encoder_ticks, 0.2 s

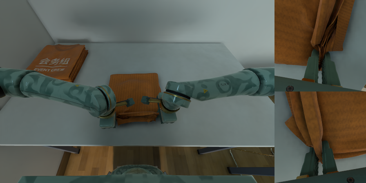R joints 91 36 -102 130 -146 94 155, 380 -103 19, 13 7 -99, 99 7 13, 9. L joints 90 33 -102 133 94 -103 49, 362 106 20, 14 1 -99, -99 -7 -14, 8. Torso joints 237. Base. Head 0 54. Camera 181 0 481, 58 0 -81, 0 -100 0
3083,2458,885,3530,391,3123,3812,9,3072,2426,885,3558,3118,872,2601,8,237,0,0,2048,2047,2668

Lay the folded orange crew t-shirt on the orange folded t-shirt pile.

3082,2459,885,3523,394,3119,3807,6,3070,2428,885,3550,3119,875,2593,6,237,0,0,2048,2048,2667
